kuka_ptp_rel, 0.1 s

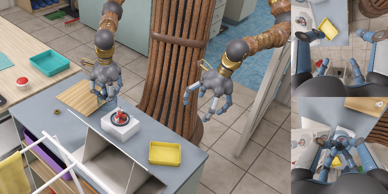R joints 28 21 -45 91 15 -106 -111, 654 -178 215, 0 0 -100, -65 76 0, 27, tips 0 -22 179, 25 0 178, 0 25 179, -23 0 178. L joints 67 45 -92 102 55 -85 47, 633 247 264, 9 -25 -96, -97 -23 -3, 135, tips 0 82 179, 73 0 179, 0 -73 179, -73 0 179. Torso joints 656. Camera 1584 241 1069, -74 -19 -64, -29 95 5

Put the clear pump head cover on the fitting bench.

R: PTP_REL {A1 1.29, A2 -0.01, A3 0.55, A4 -1.70, A5 -0.20, A6 1.56, A7 -1.38}
R: GRIP(12.4)
L: GRIP(116.7)
L: SET_thumb({thumb_x 0.0, thumb_y -2.9, thumb_z 0.0})
L: SET_index({index_x -3.6, index_y 0.0, index_z 0.0})
L: SET_middle({middle_x 0.0, middle_y 3.6, middle_z 0.0})
L: SET_ring({ring_x 3.6, ring_y 0.0, ring_z 0.0})
